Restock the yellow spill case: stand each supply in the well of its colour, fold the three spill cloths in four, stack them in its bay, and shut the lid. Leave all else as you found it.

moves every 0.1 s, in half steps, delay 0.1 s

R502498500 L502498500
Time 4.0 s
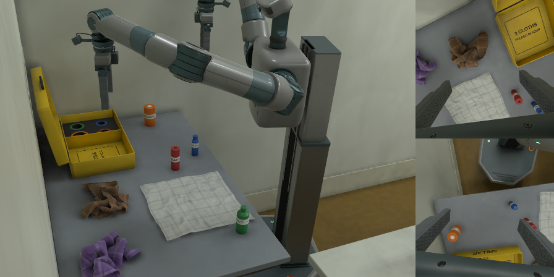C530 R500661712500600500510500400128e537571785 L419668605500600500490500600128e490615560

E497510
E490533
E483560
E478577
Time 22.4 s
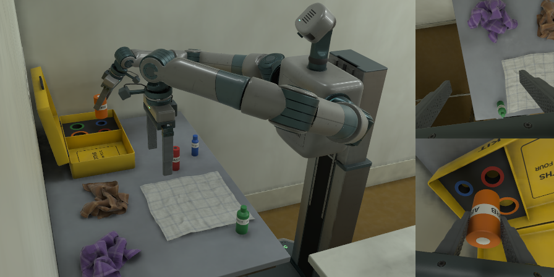C530 R385723703452587509480500402053e490680743 L472668513500600500462500593128e554615490

R395506441
R410508454
R430508468
R461504483
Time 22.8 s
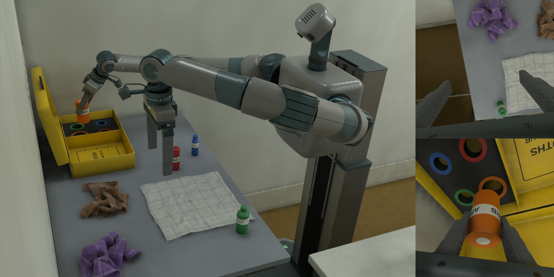C530 R368724693451587509482500402053e478681725 L472668513500600500462500593128e554614490

R482500495
hold
R502494500
hold
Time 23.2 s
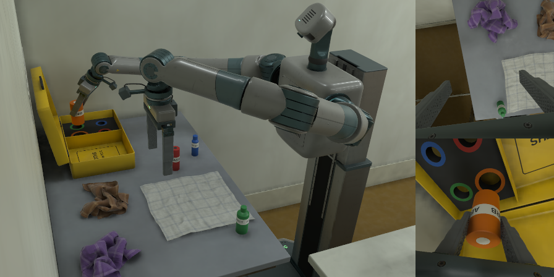C530 R364725692450586509482500402053e475681720 L472668513500600500462500593128e554614490

hold
R504512498
R504530496
R504552494
R504562494
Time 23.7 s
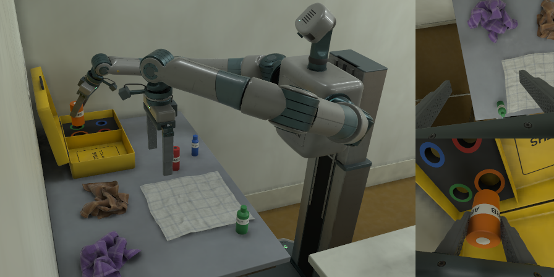C530 R364727692450586509482500402053e475682720 L472668513500600500462500593128e554614490

R504558494
R504544496
R504524496
hold
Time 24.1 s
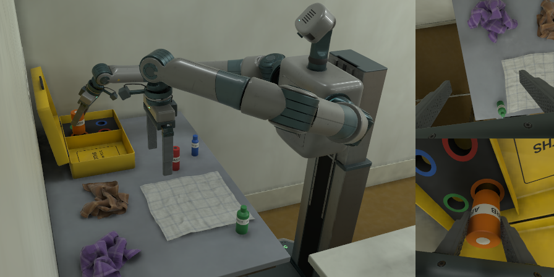C530 R365737691450586509482500402053e476686719 L472668513500600500462500593128e554614490

hold
hold
R504504500
R504512500
R504524500
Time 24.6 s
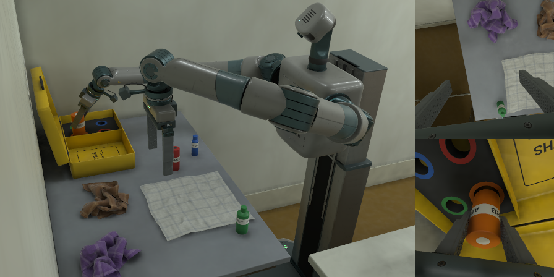C530 R365739691450586509482500402053e476687719 L472668513500600500462500593128e554614490

R504528500
R504532500
R504530500
R504526500
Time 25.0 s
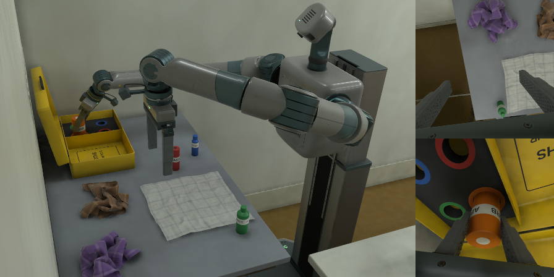C530 R365744691450586509482500402053e477689719 L472668513500600500462500593128e554614490

R504518498
R504510498
hold
hold
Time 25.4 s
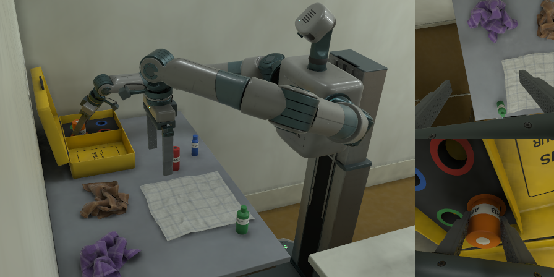C530 R365748691450586509482500402053e477690719 L472668513500600500462500593128e554614490

hold
R502496500500500500511
hold
hold
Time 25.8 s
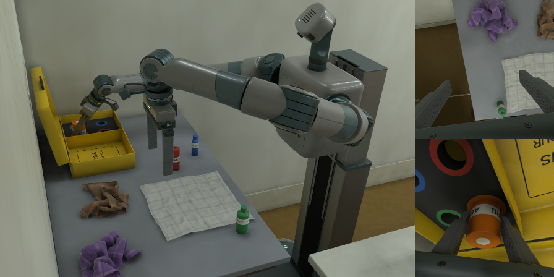C530 R365748691450586509482500402064e477690719 L472668513500600500462500593128e554614490

hold
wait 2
R514470495
R529442494
R549410490
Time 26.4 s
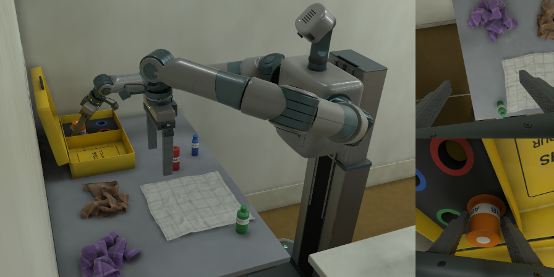C530 R366747691451586509482500402064e477690719 L472668513500600500462500593128e554614490

R567396488e518474546
R588398483
R604408479
R615422474
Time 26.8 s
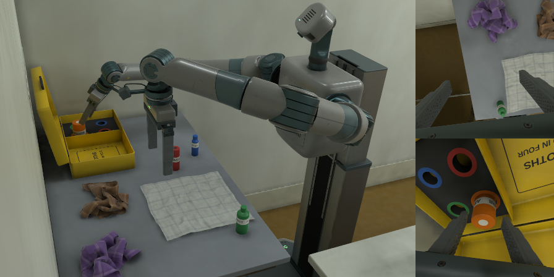C530 R376731689450586509482500402064e480686727 L472668513500600500462500593128e554614490

R621432466500498498500
R620444452500494496500
R617454440500490496500
R613468421500482496500
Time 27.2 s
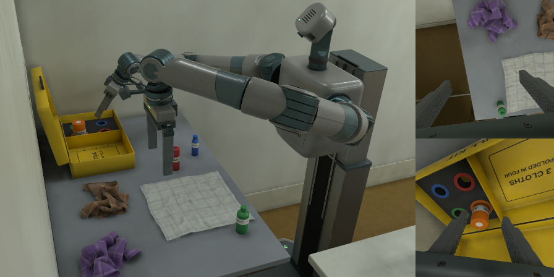C530 R395720683450586509483500401064e486682737 L472668513500600500462500593128e553614490

R608480409500476496500
R607490401501472494500
R605494396501472494500
R603496392501472494500
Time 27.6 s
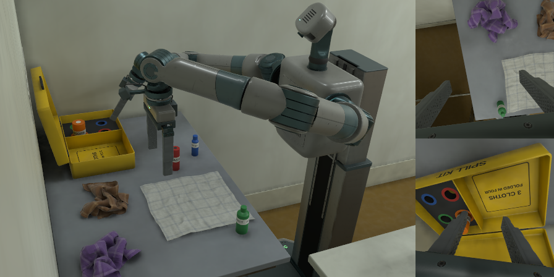C530 R412716669450587503496501400064e487681738 L472668513500600500462500593128e553614490

R603496392500472496500
R603496392500472496500
R605496392500472496500
R605496394501472494500
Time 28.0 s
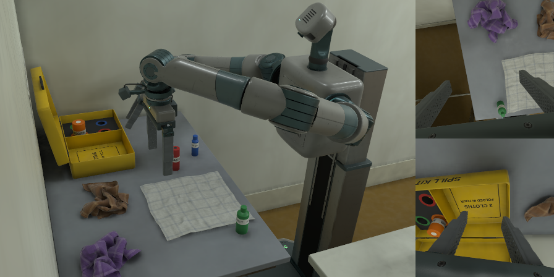C530 R429716652452588496512501401064e484683733 L472668513500600500462500593128e553614490

R603496394501472494500e461498435
R603494394500472496500e459478436
R603494396500474496500e458468432
R603494396500474496500e456462424
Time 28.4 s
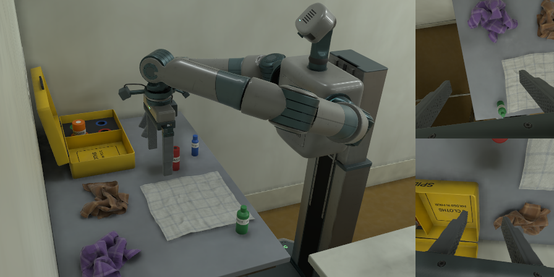C530 R445715634455589489527502404064e478683724 L472668513500600500462500593128e553615490

R603496398500474496500e459468418
R603496396500472496500e459460410
R605496398500472496500e462460404
R605500398501470494500e467472395
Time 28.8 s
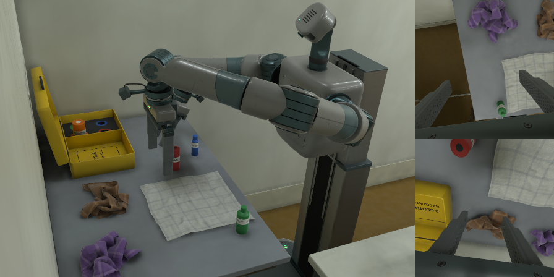C530 R462715617458589482541501409064e471677710 L472668513500600500462500593128e553614490

R607502401501468494500e471470395
R607504401500466496500e475470392
R607506403498466498500e484478384
R609508403498468500500
